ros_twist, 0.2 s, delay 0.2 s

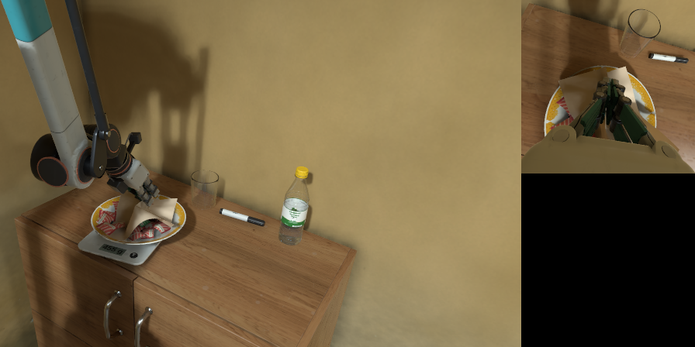R 625 -357 96, 44 -42 -79, -69 -72 0, 1. Camera -305 -297 659, 83 -32 -46, -30 -95 12

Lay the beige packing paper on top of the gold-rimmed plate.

twist: {linear: {x: 0.000, y: 0.000, z: 0.000}, angular: {x: 0.00, y: 0.01, z: 0.01}}
gripper: {position: 0.050}
